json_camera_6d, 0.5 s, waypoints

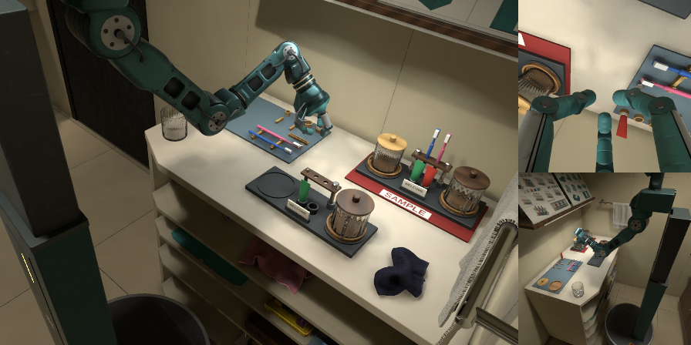R 170 -128 1253, 26 61 75, -59 -51 62, 26, tips 0 -21 152, 18 10 152, -19 11 152. Base. Camera 821, 8 -77 -63
{"arm": {"position": [0.170, -0.128, 1.253], "rotation": [-0.762, 0.605, -0.232, -0.595, -0.512, 0.619], "gripper": 0.026, "thumb": [0.000, -0.021, 0.152], "index": [0.018, 0.010, 0.152], "middle": [-0.019, 0.011, 0.152]}, "base": [0.000, 0.000, 0.000]}

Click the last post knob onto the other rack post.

{"arm": {"position": [0.164, -0.137, 1.282], "rotation": [-0.379, 0.600, -0.705, -0.925, -0.272, 0.266], "gripper": 0.026, "thumb": [0.000, -0.021, 0.152], "index": [0.018, 0.010, 0.152], "middle": [-0.019, 0.010, 0.152]}, "base": [0.000, 0.000, 0.000]}
